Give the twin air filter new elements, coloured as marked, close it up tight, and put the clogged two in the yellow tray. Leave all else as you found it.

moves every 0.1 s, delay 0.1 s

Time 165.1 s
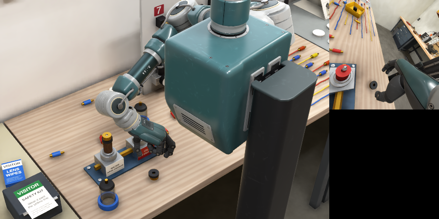C539 R487757518500600500600500505061t515509624i524585625m506585625r490540565l479539560e512674565

R501521497500498500500
R500514499
R500508499
R499504499
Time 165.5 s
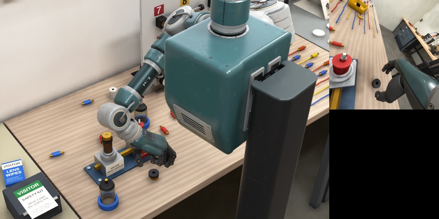C539 R487765518500600500600500507061t515509624i524585625m506585625r490540566l479539560e510678562

hold
R500500498
hold
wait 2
R500505499t500507500i500494500m500495500
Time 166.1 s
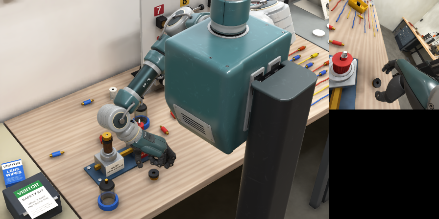C539 R487766517500600500600500507061t515509624i524585625m506585625r490540566l479539560e510679561

R500512498t500512500i500488500m500489500
R501519498t500513500i500488500m500488500
R501521498t500511500i500488500m500488500
R501518499t500509500i500489500m500488500
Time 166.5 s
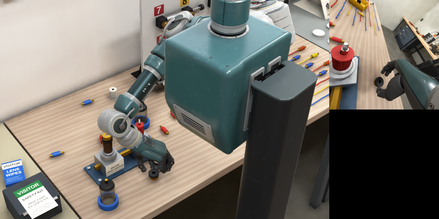C539 R487771517500600500600500507039t515520624i524574625m506574625r490540566l479539560e510681560

R500512499t500508500i500495500m500495500
Rt500502500i500495500m500495500
Rt500499500i499499500m500499500
Rt500503499i499496499m500497499r500500498l500500498
Rt500509498i499495498m500496498r500500497l500500497
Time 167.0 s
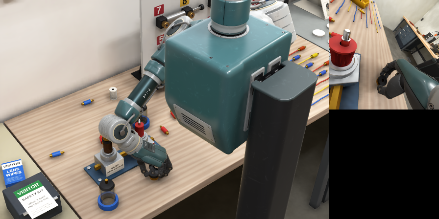C539 R487775517500600500600500507027t515525624i524566626m506567625r490540566l479539560e510684558

Rl501500497
Rt501511498i500495499m500495499r500500497l501500497
R500501498r500500497
Ri499495499l500500497
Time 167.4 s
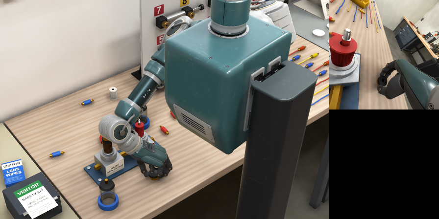C539 R487775517500600500600500507025t515526624i524565625m506566625r490540563l479539556e510684558

Rr500500497
hold
Rr500501497l500501498
hold
R500500498
R500495499r499501498l500501499
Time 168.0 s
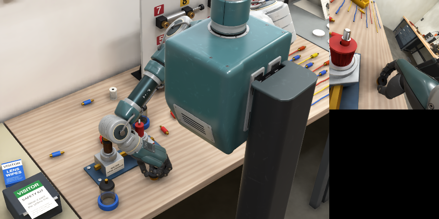C539 R487775517500600500600500507024t515526624i524565625m506566625r491541558l479540553e510684558

R501486499
R500472501500501500500
R499459503r500502499l500501499
R496448510500502500500
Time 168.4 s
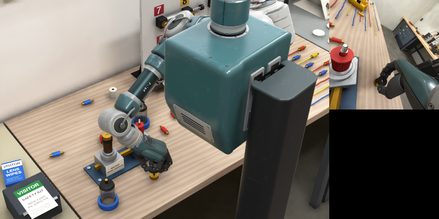C539 R487768518500600500600500507025t515526624i524565625m507566625r490541557l478541552e511681560

R492443517500503500500
R489447526500503500500
R486454532500503500500
R485465535500503499500
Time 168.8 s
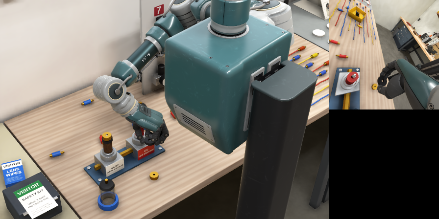C539 R484746526499600500600501503025t515526624i524565625m507566625r490543556l478542551e514668569

R484476536500503499500
R485489533
R487498529501501500500
R492508519501501500500
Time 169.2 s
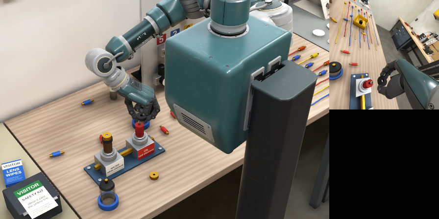C539 R478738541500600499600500500025t515526624i524565625m507566625r490543556l478542551e517660573

R496514509
R499514501
R500509499
R500504499
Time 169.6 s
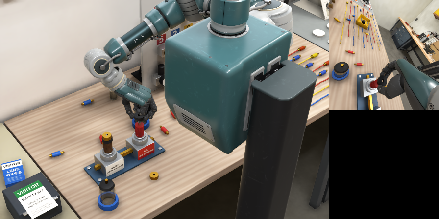C539 R476742545500600500600500499025t515526624i524565625m507566625r490543556l478542551e516661572

hold
hold
hold
R500505497
R499510497
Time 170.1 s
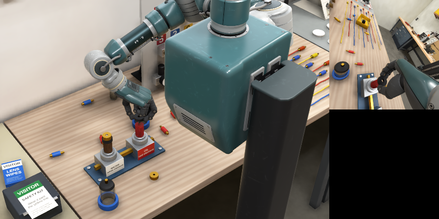C539 R476743545500600500600500499025t515526624i524565625m507566625r490543556l478542551e516662572

R499512497
R499508498
R500504499
hold
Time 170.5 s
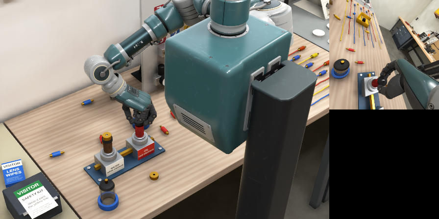C539 R476747544500600500600500499024t515526624i524565625m506566625r490543556l478542551e515664571

hold
hold
R500502499
R500504499
